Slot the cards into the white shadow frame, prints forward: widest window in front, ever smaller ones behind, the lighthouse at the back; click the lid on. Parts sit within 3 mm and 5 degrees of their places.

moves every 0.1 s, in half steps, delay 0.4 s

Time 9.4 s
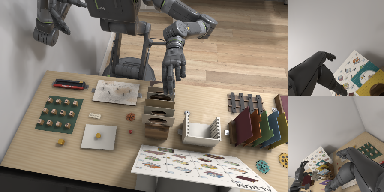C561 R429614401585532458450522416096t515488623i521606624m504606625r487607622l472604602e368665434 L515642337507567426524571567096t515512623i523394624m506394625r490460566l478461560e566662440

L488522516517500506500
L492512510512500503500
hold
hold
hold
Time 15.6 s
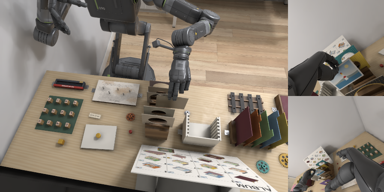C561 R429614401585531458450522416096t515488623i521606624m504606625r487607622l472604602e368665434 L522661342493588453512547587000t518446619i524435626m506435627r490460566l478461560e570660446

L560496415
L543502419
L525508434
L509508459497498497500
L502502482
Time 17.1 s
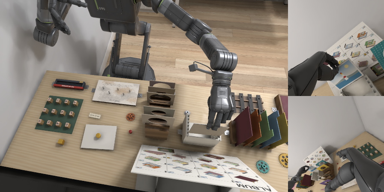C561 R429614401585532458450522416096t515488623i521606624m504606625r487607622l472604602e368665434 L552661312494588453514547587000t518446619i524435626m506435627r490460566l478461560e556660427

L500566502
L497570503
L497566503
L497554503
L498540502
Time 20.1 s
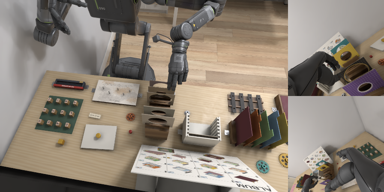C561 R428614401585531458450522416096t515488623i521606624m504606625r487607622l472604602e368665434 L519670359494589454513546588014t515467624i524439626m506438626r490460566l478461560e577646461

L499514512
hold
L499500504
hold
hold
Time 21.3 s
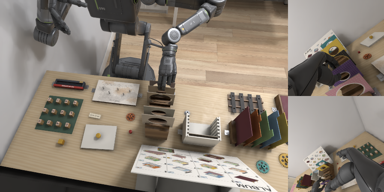C561 R429614401585532458450522416096t515488623i521606624m504606625r487607622l472604602e368665434 L512684367493590456513545589014t515468624i524439626m506438626r490460566l478461560e578646461

hold
Lt501493498
Lt501492496
Lt501490495
hold
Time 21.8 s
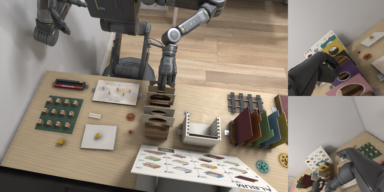C561 R429614401585532458450522416096t515488623i521606624m504606625r487607622l472604602e368665434 L511684366493590456513545589000t517453621i524438626m506438626r490460566l478461560e578646461

Lt501492496
Lt500494497
hold
hold
hold
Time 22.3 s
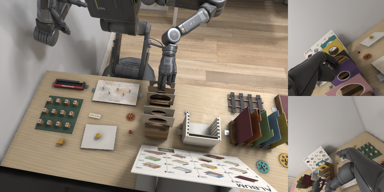C561 R429614401585532458450522416096t515488623i521606624m504606625r487607622l472604602e368665434 L511684366493590456513545589000t518448620i524436626m506436626r490460566l478461560e578646461

L500498500
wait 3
L498472502
L502442502
L516412502
L534402502498500498500
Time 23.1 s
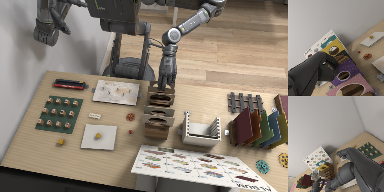C561 R429614401585532458450522416096t515488623i521606624m504606625r487607622l472604602e368665434 L512684366493590456513545589000t517448619i525436626m506436626r490460566l478461560e578646461

L558402497
L576414490
L589428479498500502500
L596440466e497458530
L595456450498502500500e500494502
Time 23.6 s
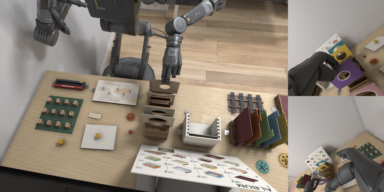C561 R429614401585531458450522416096t515488623i521606624m504606625r487607622l472604602e368665434 L517667366494589456513545588000t517448619i525436626m506436626r490460566l478461560e578641464

L590470438
L565484437
L546490441498500500500
L535498446e485634419
L534502440e463642401
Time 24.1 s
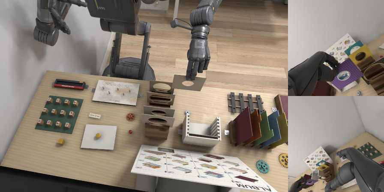C561 R429614401585531458450522416096t515488623i521606624m504606625r487607622l472604602e368665434 L540652358493589454514546588000t517448619i525436626m506436626r490460566l478461560e578628473

L527504416e438610382
L519514396498500498500e425570379
L505522386e422534390
L496530399
L492532424497498497500
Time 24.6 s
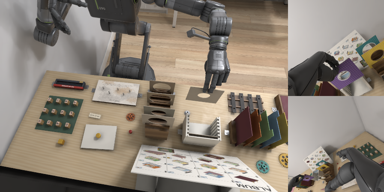C561 R429614401585532458450522416096t515488623i521606624m504606625r487607622l472604602e368665434 L552651342493588454514547587000t517448619i525436626m506436626r490460566l478461560e575654455

L494528454
L498516481
hold
hold
hold
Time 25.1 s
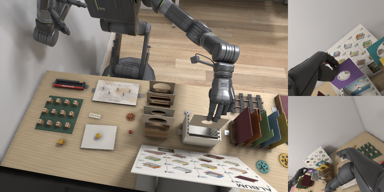C561 R428614400585531458450522416096t515488623i521606624m504606625r487607622l472604602e368665434 L552659318493588454515547587000t517448619i525436626m506436626r490460566l478461560e558663430

L498496502
hold
L498500502
L497508503500500498500
L497520503501498496500
L498532502
L498546502
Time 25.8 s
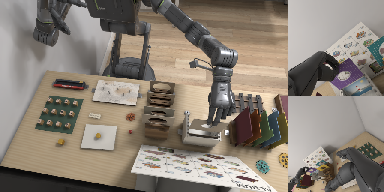C561 R429614401585532458450522416096t515488623i521606624m504606625r487607622l472604602e368665434 L553660316494588453514547587000t517448619i525436626m506436626r490460566l478461560e556664428

L500560502
L499572504
L499574504
L497570503
L498556502
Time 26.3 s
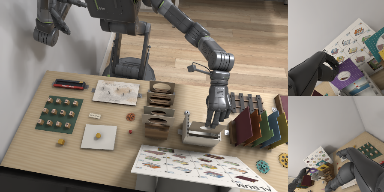C561 R429614401585532458450522416096t515488623i521606624m504606625r487607622l472604602e368665434 L552667316496588453514547587000t517448619i525436626m506436626r490460566l478461560e557667430

L498538502
L500516502
hold
hold
L498494502t499501500
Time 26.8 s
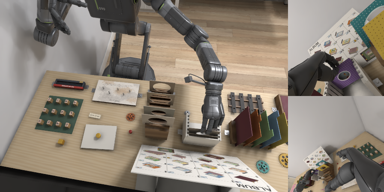C561 R429614401585532458450522416096t515488623i521606624m504606625r487607622l472604602e368665434 L552685316496588453514547587000t517448619i525436626m506436626r490460566l478461560e557674434

L498490502t500501500i500501500m500501500
L496468501i500499500m500499500
L492442506i500498500m500498500
L478416516t500500499i500497500m500497500
L459406526500500502500t500504501i500499500m500499500
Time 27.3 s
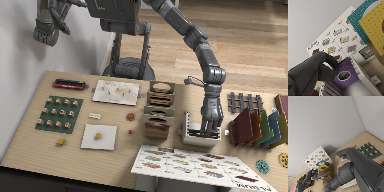C561 R429614401585532458450522416096t515488623i521606624m504606625r487607622l472604602e368665434 L552687316496588453514547587000t517449620i524436626m506436626r490460566l478461560e557675434

L442410532t499512503i500502499m500502499
L429418535t498514504i499504499m500504499
L414434536500500502500t498512503m500504499
L404448536t499508502i499502500
L396466536
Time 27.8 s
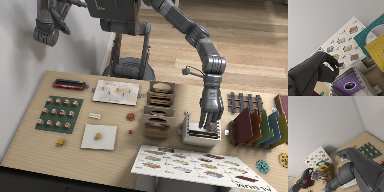C561 R429614401585531458450522416096t515488623i521606624m504606625r487607622l472604602e368665434 L547671319495588453514547587003t517452620i525434626m506434626r490460566l478461560e558671433

L394482534500500502500i500501500e483506486
L395502530e479514485
L402518525t500501500e476520487
L427536516
L457542511
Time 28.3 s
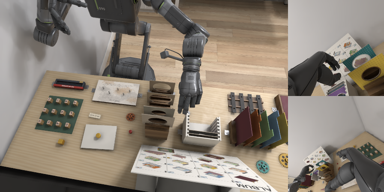C561 R429614401585532458450522416096t515488623i521606624m504606625r487607622l472604602e368665434 L525658327495588453513547587014t515467624i523438626m506438625r490460566l478461560e557670432

L483534511
L497520514
L499506512
L498500508
hold
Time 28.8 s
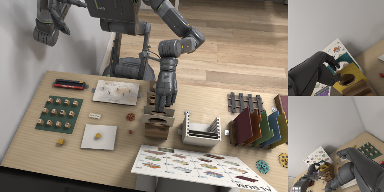C561 R428614401585532458450522416096t515488623i521606624m504606625r487607622l472604602e368665434 L507665331494588453513548587014t515468624i524438626m506438625r490460566l478461560e553674430

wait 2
Lt501491498
hold
Lt501491498
Lt501492499
Lt501493499
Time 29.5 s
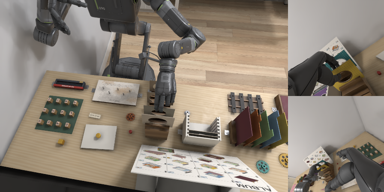C561 R429614401585532458450522416096t515488623i521606624m504606625r487607622l472604602e368665434 L507667333494588453513548587014t515468624i524438626m506438625r490460566l478461560e554676431

Lt501492498
Lt501494498
Lt501491496
Lt502489495
Lt502489495
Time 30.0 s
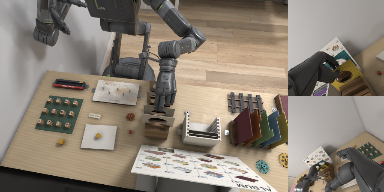C561 R429614401585532458450522416096t515488623i521606624m504606625r487607622l472604602e368665434 L507667333494588453513548587002t517455622i524438626m506438625r490460566l478461560e554676431

hold
Lt500492496
Lt500495498
L500486502
L502466500
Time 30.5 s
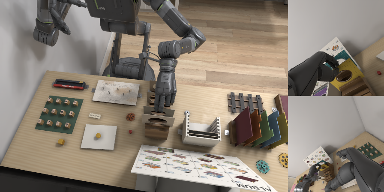C561 R429614401585532458450522416096t515488623i521606624m504606625r487607622l472604602e368665434 L507667333494588453513548587000t518448620i524436626m507436626r490460566l478461560e554676431

L523456497
L559462491
L590474483
L603482478
L604488476
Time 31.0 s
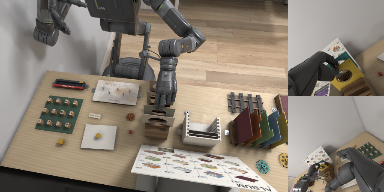C561 R429614401585532458450522416096t515488623i521606624m504606625r487607622l472604602e368665434 L507664333494588453513548587000t517448620i524436626m507436626r490460566l478461560e553675431

L602492474500502498500
L601492471
L597494470498500498500
L584500474
L566508480498500498500
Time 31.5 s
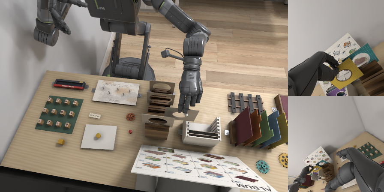C561 R429614401585532458450522416096t515488623i521606624m504606625r487607622l472604602e368664434 L530659327494588453513547587000t518448620i524436626m507436626r490460566l478461560e559669433

L542510487
hold
hold
L497496503
hold
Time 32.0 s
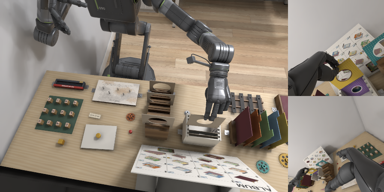C561 R429614401585532458450522416096t515488623i521606624m504606625r487607622l472604602e368665434 L552660320494588453515547587000t518448620i524436626m507436626r490460566l478461560e559665432

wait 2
L500500502502500498500
L500504502
L500506502502502498500
L500510502502504500500
L498520502502502500500
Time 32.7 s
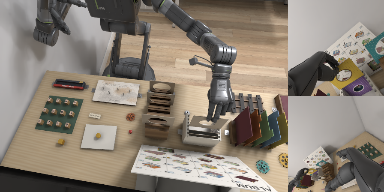C561 R429614401585532458450522416096t515488623i521606624m504606625r487607622l472604602e368665434 L553661320495588453515547587000t518448620i524436626m507436626r490460566l478461560e559665432

L497538503
L497556503
L499568504
L500574502
L500572502
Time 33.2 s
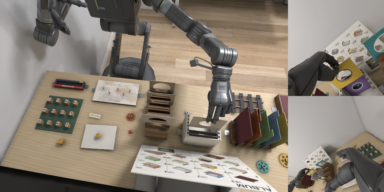C561 R429614401585532458450522416096t515488623i521606624m504606625r487607622l472604602e368665434 L553664319494589455516545588000t518448620i524436626m507436626r490460566l478461560e558666432

L498560502
L497544503
L498524502
L500508502
hold
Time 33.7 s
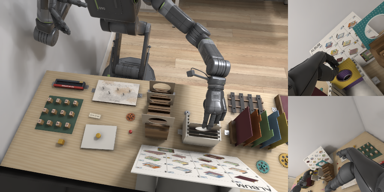C561 R429614401585532458450522416096t515488623i521606624m504606625r487607622l472604602e368665434 L553681320495589455516545588000t518447620i524436626m507436626r490460566l478461560e559673436

Lt499503500
Lt498505501
L498496502t499502501i500501500m500501500
L498494502t501497499i500499500m500499500
L496478501t501497499i500498500m500498500
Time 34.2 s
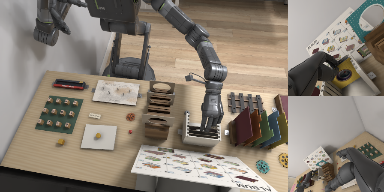C561 R429614401585532458450522416096t515488623i521606624m504606625r487607622l472604602e368665434 L553688320495589455516545588000t518447620i524436626m507436626r490460566l478461560e559675437

L492454500t501499499i500497500m500497500
L480428500t501500500i500497500m500497500
L461410499498500502500i500499500m500499500
L442404501t499509502i500503500m500503500e491470475
L430406501498498502500t498513503i500505499m500505499
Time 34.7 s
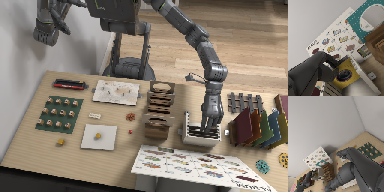C561 R429614401585532458450522416096t515488623i521606624m504606625r487607622l472604602e368665434 L553687319495589455516545588000t517450620i524435626m507436626r490460566l478461560e559675437

L421416503t498514503
L409426502498498502500t498509502
L401440504498498502500t499506501i500501500
L394456505497498503500
L392476508
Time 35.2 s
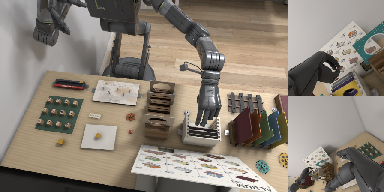C561 R428614401585531458450522416096t515488623i521606624m504606625r487607622l472604602e368665434 L543666319494589454515546587006t517457622i524436626m507436626r490460566l478461560e557669431

L392498508
L408518508
L441536507
L472538508
L491528512
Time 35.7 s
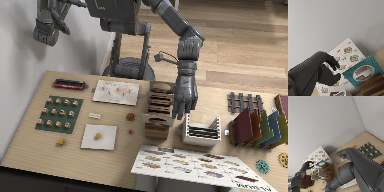C561 R428614401585531458450522416096t515488623i521606624m504606625r487607622l472604602e368665434 L518654319493588453513548587014t515467624i524438625m507438625r490460566l478461560e549667423

L497514514
hold
hold
hold
hold
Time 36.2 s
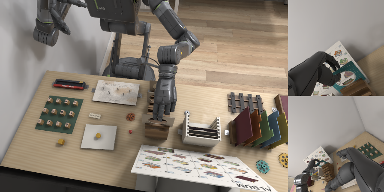C561 R429614401585532458450522416096t515488623i521606624m504606625r487607622l472604602e368664434 L505661321493588452513548587014t515467624i524438625m507438625r490460566l478461560e545673422

Lt500497501
Lt501491499
Lt501490498
Lt502488497
Lt502489497
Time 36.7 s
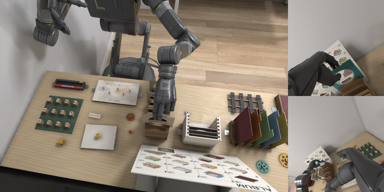C561 R429614401585532458450522416096t515488623i521606624m504606625r487607622l472604602e368664434 L505662322493588452513548587014t515467624i524438625m507438625r490460566l478461560e545673423

hold
Lt501493497
Lt501491496
Lt501489495
Lt501489495
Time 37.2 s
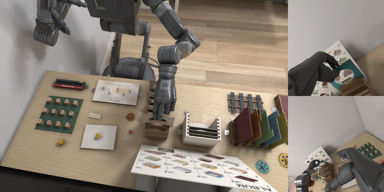C561 R429614401585532458450522416096t515488623i521606624m504606625r487607622l472604602e368664434 L505662322493588453513548587000t517453622i524438625m507438625r490460566l478461560e545673423

hold
Lt500493496
Lt500496497
L502486502
L503464503
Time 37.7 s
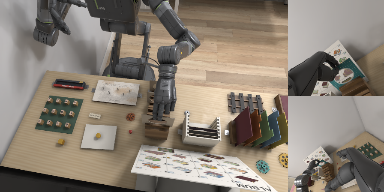C561 R429614401585532458450522416096t515488623i521606624m504606625r487607622l472604602e368664434 L505662322493588453513548587000t518447620i524436626m507436626r490460566l478461560e545673423

L526452502
L560458499
L595472497
L607484499
L610494502500502498500
L609504506
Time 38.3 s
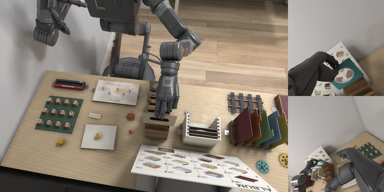C561 R428614401585531458450522416096t515488623i521606624m504606625r487607622l472604602e368664434 L508656321493588453513548587000t517448619i524436626m507436626r490460566l478461560e545671422

L606510510e541488536
L604516513500500498500
L591522514501500496500
L567524511
L539522509
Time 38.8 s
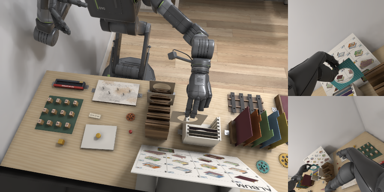C561 R429614401585532458450522416096t515488623i521606624m504606625r487607622l472604602e368664434 L536655321493588453514547587000t517448619i524436626m507436626r490460566l478461560e554666428

L517508506
hold
hold
hold
hold
